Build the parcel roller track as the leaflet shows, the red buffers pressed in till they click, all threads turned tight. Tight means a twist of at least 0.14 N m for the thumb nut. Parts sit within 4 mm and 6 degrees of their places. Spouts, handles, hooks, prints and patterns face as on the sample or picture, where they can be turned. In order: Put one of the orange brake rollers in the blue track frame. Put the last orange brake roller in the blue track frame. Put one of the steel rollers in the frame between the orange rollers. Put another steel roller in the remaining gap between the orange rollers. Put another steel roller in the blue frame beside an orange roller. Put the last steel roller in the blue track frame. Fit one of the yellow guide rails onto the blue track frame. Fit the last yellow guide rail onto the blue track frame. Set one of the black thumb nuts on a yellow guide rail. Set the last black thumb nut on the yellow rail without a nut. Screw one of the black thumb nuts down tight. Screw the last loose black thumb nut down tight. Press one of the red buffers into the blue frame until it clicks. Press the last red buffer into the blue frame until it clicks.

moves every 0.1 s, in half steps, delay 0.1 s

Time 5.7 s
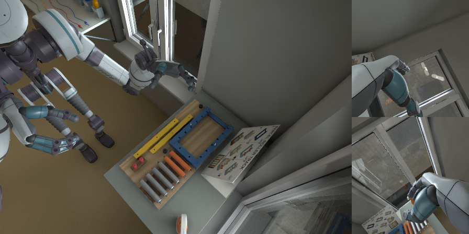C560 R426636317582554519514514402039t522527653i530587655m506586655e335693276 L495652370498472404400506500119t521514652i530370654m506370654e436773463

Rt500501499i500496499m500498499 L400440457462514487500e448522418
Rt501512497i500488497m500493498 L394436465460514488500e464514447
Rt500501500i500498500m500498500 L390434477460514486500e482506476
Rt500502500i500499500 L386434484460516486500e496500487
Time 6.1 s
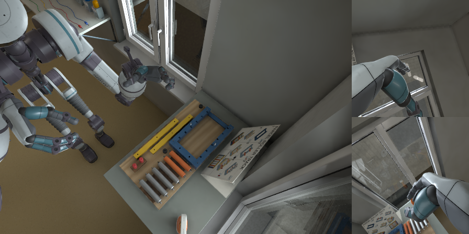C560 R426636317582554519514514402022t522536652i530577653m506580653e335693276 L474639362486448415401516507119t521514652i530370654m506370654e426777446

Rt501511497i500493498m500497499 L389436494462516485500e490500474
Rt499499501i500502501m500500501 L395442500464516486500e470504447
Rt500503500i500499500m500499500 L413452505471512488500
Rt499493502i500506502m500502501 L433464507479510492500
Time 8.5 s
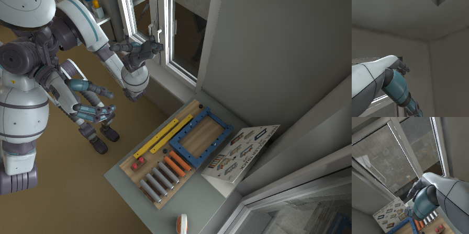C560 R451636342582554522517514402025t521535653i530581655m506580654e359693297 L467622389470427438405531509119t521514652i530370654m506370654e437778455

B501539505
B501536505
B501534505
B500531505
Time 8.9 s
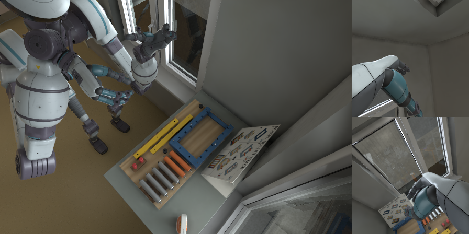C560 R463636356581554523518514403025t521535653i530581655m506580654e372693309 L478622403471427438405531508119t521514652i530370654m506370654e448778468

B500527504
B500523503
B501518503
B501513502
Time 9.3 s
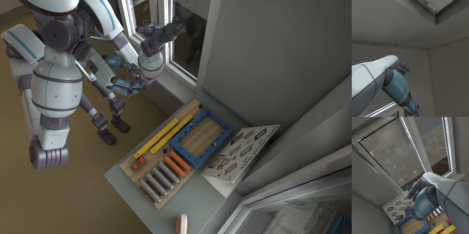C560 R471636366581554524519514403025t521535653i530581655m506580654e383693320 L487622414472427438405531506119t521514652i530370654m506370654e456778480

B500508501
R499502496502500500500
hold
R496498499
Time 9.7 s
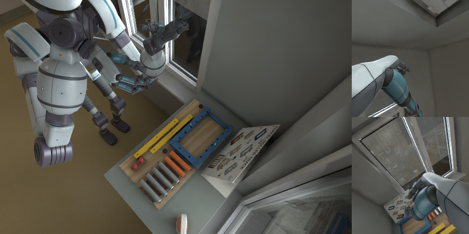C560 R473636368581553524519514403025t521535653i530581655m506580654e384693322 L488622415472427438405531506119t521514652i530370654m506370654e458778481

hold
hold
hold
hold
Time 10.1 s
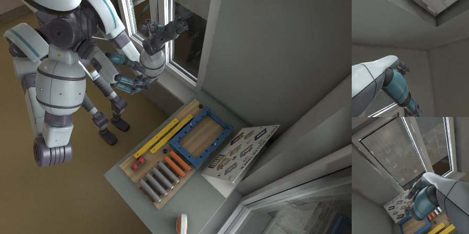C560 R473636367581553524519514403025t521535653i530581655m506580654e384693322 L488622415472427438405531506119t521514652i530370654m506370654e457778481

hold
hold
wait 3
R502502500499498502500
R506508499497496505500
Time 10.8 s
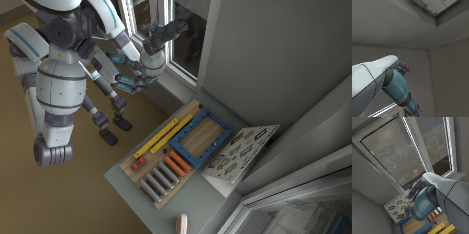C560 R473636367581553524519514403025t521535653i530581655m506580654e384693322 L488622415472427438405531506119t521514652i530370654m506370654e457778481

R510512498496494507500
R514516497494490508500
R515520496490486511500e500510502
R519526495489484513500e500512502
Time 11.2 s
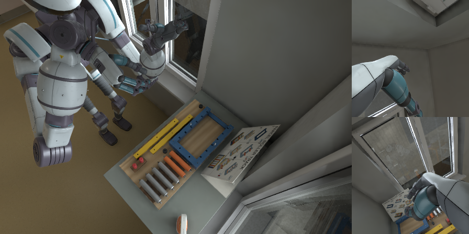C560 R475639367577559526524512404025t521535653i530581655m506580654e384694321 L488622415472427438405531506119t521514652i530370654m506370654e457778481

R521530495488482516500e500510502
R523534494486478518500e498510500
R525540492487476520500e499514502
R527546491485472520500e496514501
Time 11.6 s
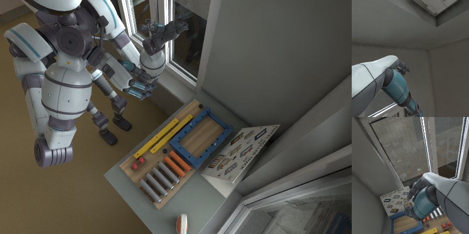C560 R479646366565570530536507407025t521535653i530581655m506580654e384696322 L488622415472427438405531506119t521514652i530370654m506370654e457778481

R529550491485470520500e494516500
R528554489483466521500e494518500
R528554487483464521500e497518503
R527560485482462519500e495520503
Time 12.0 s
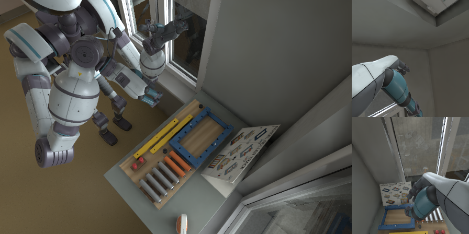C560 R484657364546582534556503417025t521535653i530581655m506580654e383699322 L488622415472427438405531506119t521514652i530370654m506370654e457778481

R527564483482460519500e494520501
R526566481482458519500e494520501
R523568478484456517500e494520501
R523570478485454514500
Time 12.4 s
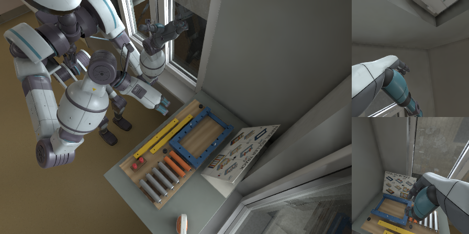C560 R488669361526590533574503433025t521535653i530581655m506580654e383702323 L488622415472427438405531506119t521514652i530370654m506370654e457778481

R523574476485452512500
R522572474484452510500
R519576470486452510500
R517578471487452507500
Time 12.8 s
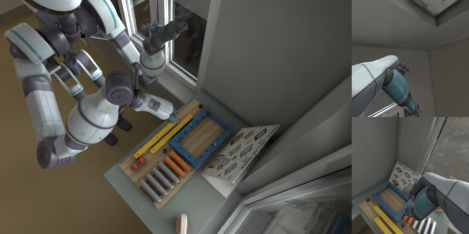C560 R492685356505596528593506465025t521535653i530581655m506580654e381707323 L488622415472427438405531506119t521514652i530370654m506370654e458778481

R517580469488452503500
R516578467488452501500
R516578467489454499500e490518502
R516578467491456498500e490516502
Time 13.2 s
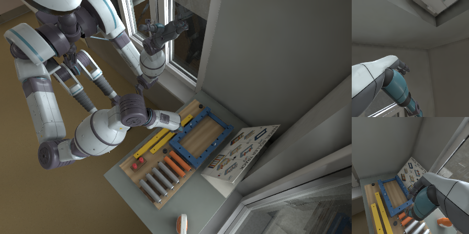C560 R495701349493598519600507498025t521535653i530581655m506580654e380712324 L488622415472427438405531506119t521514652i530370654m506370654e458778481

R514576465491458496500e490518502
R512576466490460494500e493520504
R512576466492462492500e491520504
R510572468494464491500e491518504
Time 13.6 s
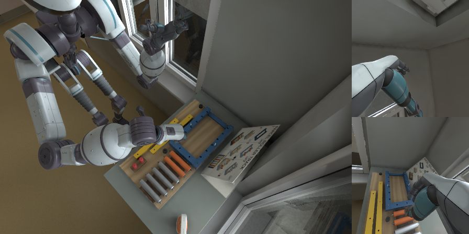C560 R498717342492599510596505527025t521535653i530581655m506580654e378715325 L488622415472427438405531506119t521514652i530370654m506370654e457778481

R510570468494466491500e493518504
R508570469491468490500e492516502
R509564471491472490500e493516504
R507558471493474489500e493514504
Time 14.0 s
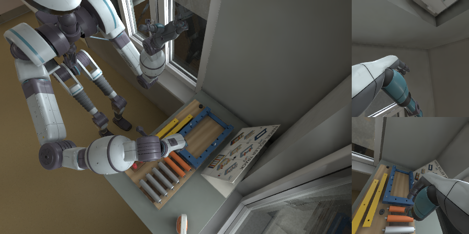C560 R500730336496600505589501546025t521535653i530581655m506581654e377718325 L488622415472427438405531506119t521514652i530370654m506370654e457778481

R506556476495478489500e495514503
R504552476494480491500e492512502
R503546479494482491500e494510501
R503540481496484491500e496508501
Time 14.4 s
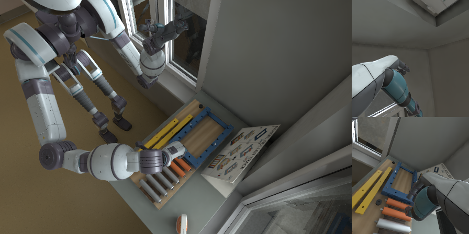C560 R502742330503600500579497562025t521535653i530581655m506581654e376721326 L488622415472427438405531506119t521514652i530370654m506370654e457778481

R502536483496486493500
R502528485497490495500
R501522489497492497500
R500516494497494497500
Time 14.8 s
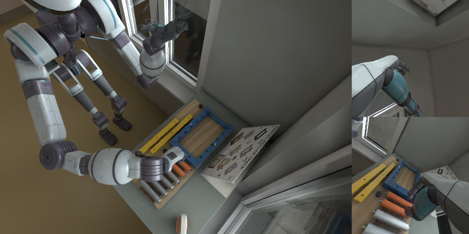C560 R502748327508600498573495568025t521535653i530581655m506581654e375722327 L488622415472427438405531506119t521514652i530370654m506370654e457778481

R499512496
R500506498
hold
hold
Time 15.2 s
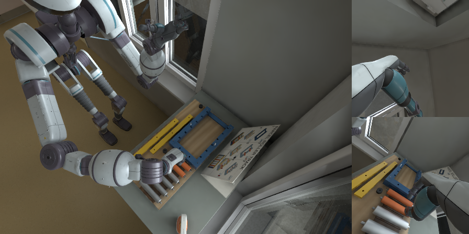C560 R502751326509600497571495570025t521535653i530581655m506581654e375723327 L488622415472427438405531506119t521514652i530370654m506370654e457778481

R500512502
R500528506e494508501
R499546513e491516504
R500554515500498498500
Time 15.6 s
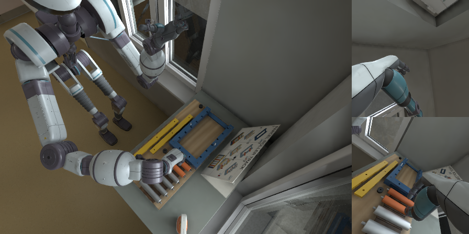C560 R502755327509600497571495570025t521535653i530581655m506581654e375724327 L488622415472427438405531506119t521514652i530370654m506370654e457778481

R500560515
R501562512
R500552508
R500546506
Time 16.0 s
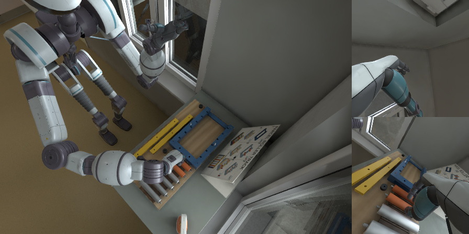C560 R503766329510599498570495571025t521535653i530581655m506581654e373729329 L488622415472427438405531506119t521514652i530370654m506370654e457778481

R500534502
R500528502
R500516500
hold
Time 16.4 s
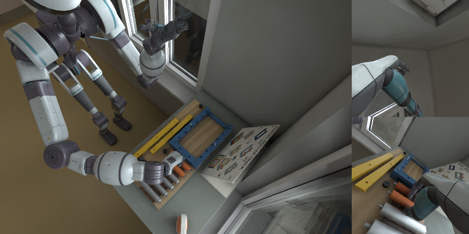C560 R503772330511599498570494571024t521536653i530581655m506580654e373733331 L488622415472427438405531506119t521514652i530370654m506370654e457778481

R500510498m500502501
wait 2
Rt500502501i500496500m500498501
Rt500504501i500494500m500496501
Rt500499500m500499500
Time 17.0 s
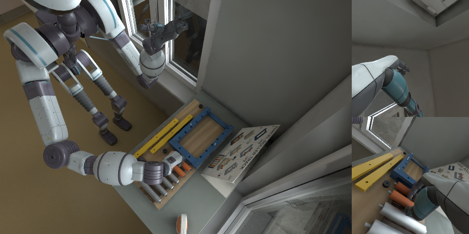C560 R503772330511599498570494571023t521536653i530580655m506579654e373733331 L488622415472427438405531506119t521514652i530370654m506370654e457778481

Rt501507498i500496498m500499499
Rt501515495i500492497m500498498
Rt502522493i500488495m500496498
Rt502520494i500488496
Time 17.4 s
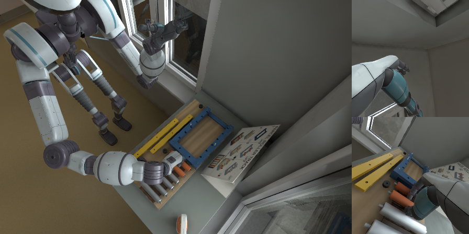C560 R503772330511599498570494571020t521538653i530578655m506578653e373733331 L488622415472427438405531506119t521514652i530370654m506370654e457778481

Ri499487496m500495499
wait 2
R500508498t502516496i500489497
R500504498t502512497i500492498m500498499
R500500498t501507499i500495499m500499500
R500494500t501504499i500496499
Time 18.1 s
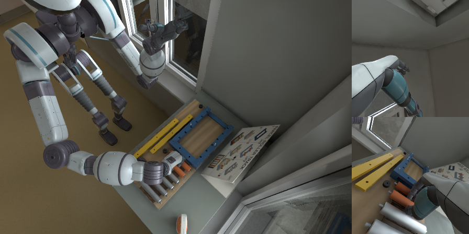C560 R503772330511599498570494571020t521538653i529578655m505578654e373733331 L488622415472427438405531506119t521514652i530370654m506370654e457778481

R500478500
R500456500t501505499m500499500
R505434505499500502500t500505499i500496499m500499500e509468487
R512420515497500505500e521458486
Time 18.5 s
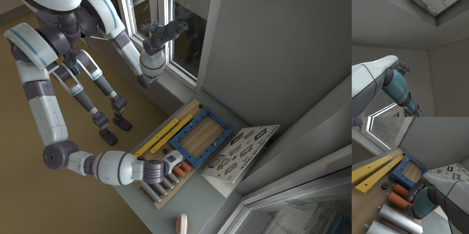C560 R503767330510599497570495571014t522542652i529574654m505577654e373731330 L488622415472427438405531506119t521514652i530370654m506370654e457778481

R529426534494500508500t499497501i500501501e542456493
R527460532494500508500t500499501i500498501m500496500
R517490518t500501501
Ri500495500m500496501
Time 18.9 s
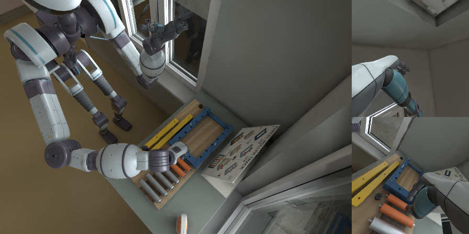C560 R507755335506600493571501571012t521542653i529573655m505575654e379724329 L488622416472427438405531506119t521514652i530370654m506370654e457778481

Rt500504501i500494500m500496501
Rt500504500i500494500m500495500
Rt500505500i500495500m500494500
Rt500501500i501500500m500500499
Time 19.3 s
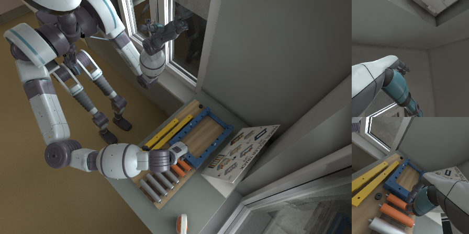C560 R507755335506600494571501571000t522547653i529566655m505568655e380724329 L488622415472427438405531506119t521514652i530370654m506370654e457778481

R494508493502500499500t500496500i500507500m500505500
R486520485503500497500t500492500i500512500m500509500
R480530478505500495500t500489500i500513500m500511500
R478530479505500495500
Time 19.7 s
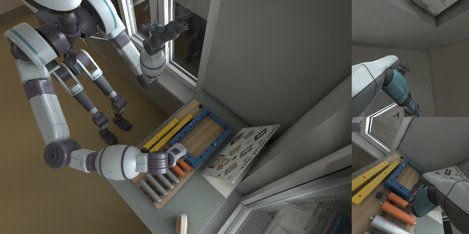C560 R505758333507600495571499571012t522542653i530574655m505574655e378725329 L488622415472427438405531506119t521514652i530370654m506370654e458778481

R483522482
R488518487501502498500
R494510493501500498500
hold
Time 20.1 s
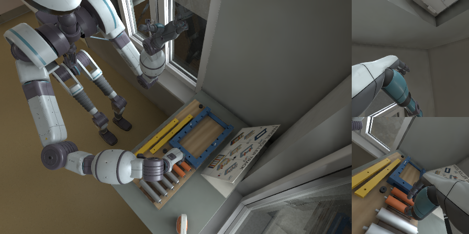C560 R502762330509600497571495570025t522536653i530581655m505581654e374728329 L488622415472427438405531506119t521514652i530370654m506370654e458778481

hold
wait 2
R502514501
R503528503
R501542504
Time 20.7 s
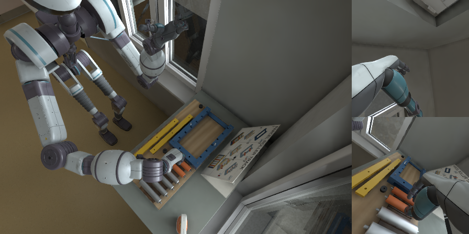C560 R502763330510599498571495571025t522536653i530581655m505581654e373729329 L488622415472427438405531506119t521514652i530370654m506370654e457778481

R500540502
R500536500
R500528500
R500518500
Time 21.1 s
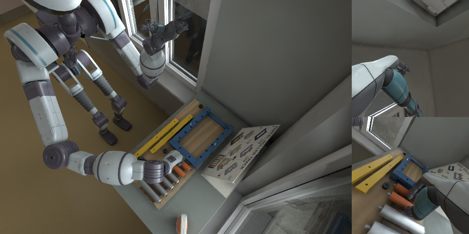C560 R502771330510600498571495571025t522536653i530581655m505581654e373733331 L488622415472427438405531506119t521514652i530370654m506370654e458778481

hold
hold
Rm500502501
hold
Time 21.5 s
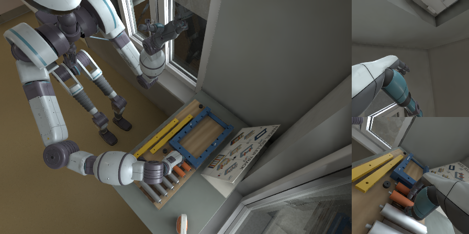C560 R502772330510599498571494571024t522536653i530580655m505580654e373733331 L488622415472427438405531506119t521514652i530370654m506370654e457778481

R500506498t499499500
R497504497
R494502493m501503502
R492502492
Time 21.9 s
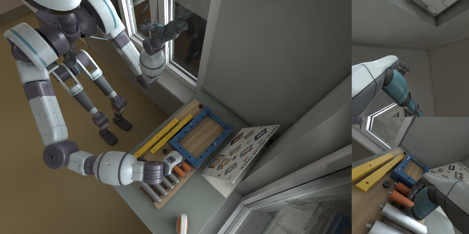C560 R502772330511599498571494571024t521536653i530581655m505580654e372733331 L488622415472427438405531506119t521514652i530370654m506370654e457778481

R491502490t500497500m501502501
R489502488
R488502486t500494501
R488502487t499493501m500500499
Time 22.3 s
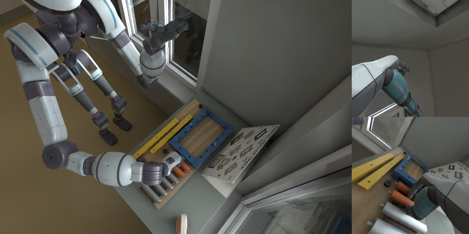C560 R501772329510599498571494571023t521539652i530581655m506582655e371733330 L488622415472427438405531506119t521514652i530370654m506370654e458778481

R489502488t499492501i500499499m499499499
R489502488
R489502488t500492502
R488502487t500494501
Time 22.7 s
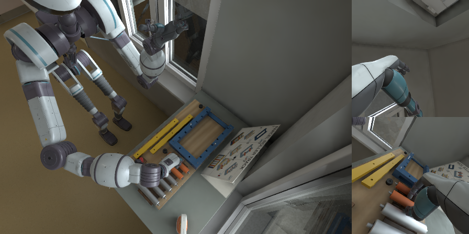C560 R499772327510599498570494571023t521537652i530581654m506581654e370733330 L488622415472427438405531506119t521514652i530370654m506370654e458778481

R488502487t501501500i500498500m500499500
R491502488t501505499i500496499m500498499
R491502490t501506499i500495499
R492500492m500497499
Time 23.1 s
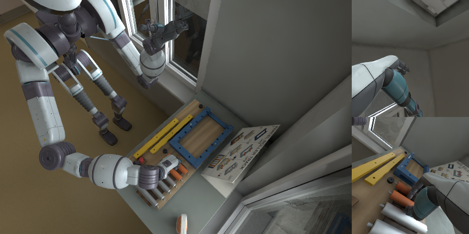C560 R497772325510599498571494571021t521539652i530580654m506581654e368733329 L488622415472427438405531506119t521514652i530370654m506370654e458778481

Rt500501500i500496500
Rt500500501i500497499m500498500
Rt500499500i500498499m500499500
Rt500498500
Rt500497500i500499500
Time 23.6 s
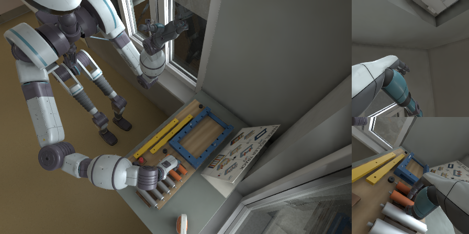C560 R497772325510599498571495571020t521539652i530580654m506580654e368733329 L488622415472427438405531506119t521514652i530370654m506370654e458778481

R497502497m501500500
R494502493t500497501i500499500e494492493
R491502490
R491496490t500496501
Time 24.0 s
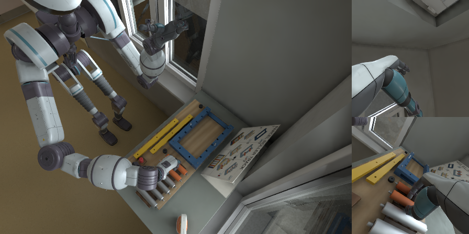C560 R496772324510599498571495571021t522539652i530581654m506581654e367732329 L488622415472427438405531506119t521514652i530370654m506370654e458778481

R494488493i500499500m499500500
R499470496
R505454503t500497501
R522454521497500505500t500498500i500501500
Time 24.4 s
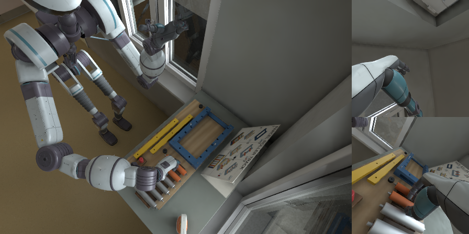C560 R496767323510599498571495571024t521536653i530580654m505581654e367730327 L488622415472427438405531506119t521514652i530370654m506370654e458778481

R537470540494500508500t500499500
R542484543492498508500
R534494535493498506500
R522498521
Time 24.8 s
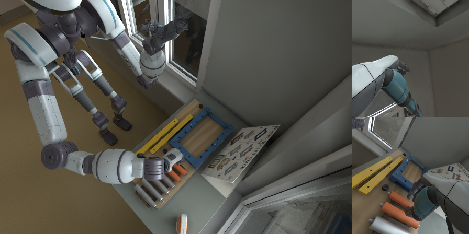C560 R502763330505600493570501571025t521535653i530581654m505581654e374727328 L488622415472427438405531506119t521514652i530370654m506370654e457778481

R512500513499500502500
hold
hold
hold
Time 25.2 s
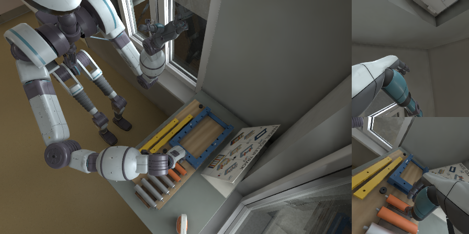C560 R504763332504600492570503571025t521535653i530581654m505581654e378726329 L488622415472427438405531506119t521514652i530370654m506370654e457778481

hold
R500500500
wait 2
R503514505
R506528507
R506542509
R503542503
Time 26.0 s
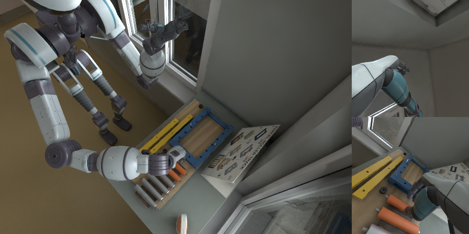C560 R505766333504600492570503571025t521535653i530581654m505581654e378729331 L488622415472427438405531506119t521514652i530370654m506370654e458778481

R500538502
R500528500
R500518502
hold
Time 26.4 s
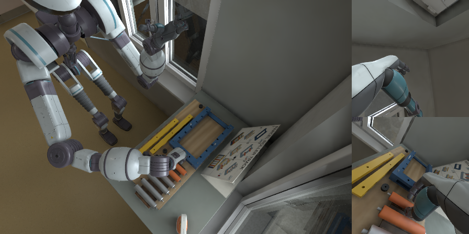C560 R505772334504600492570503571027t521533653i530581654m505581654e378731332 L488622415472427438405531506119t521514652i530370654m506370654e458778481

Rt501504500
hold
Rt501505500
R500504500t501506499m501501500
R498504499
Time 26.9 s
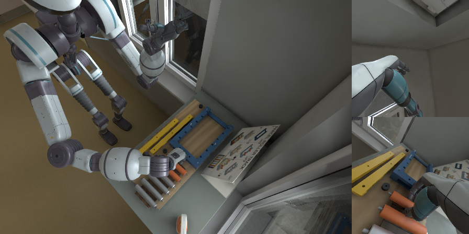C560 R505773334504600492570503571028t521532654i530581654m505580654e378731332 L488622415472427438405531506119t521514652i530370654m506370654e458778481

R497504497t501506499
hold
Rt501505499m499500500
hold
